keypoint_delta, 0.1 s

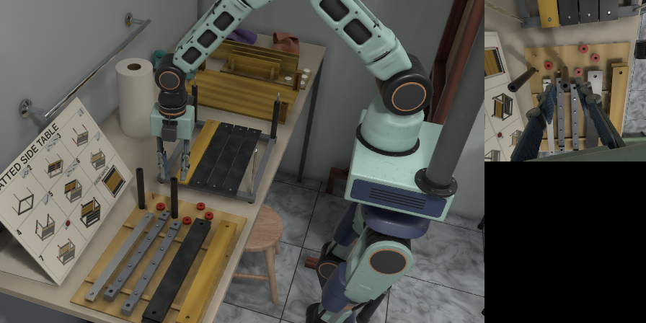R -115 880 1036, 0 100 0, 100 0 -9, 36. Camera 1049, 4 63 78, 100 -7 0

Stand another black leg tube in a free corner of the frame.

R500520500500500500500500500
